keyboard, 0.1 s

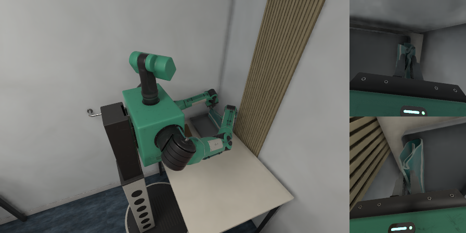R 420 933 1090, 13 92 36, -94 23 -27, 12. L 326 931 1316, 13 92 36, 93 -24 27, 11. Base. Camera 1080, -2 62 79, 100 2 0

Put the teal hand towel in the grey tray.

R> a2 f3 x4 L> a1 f3 x4
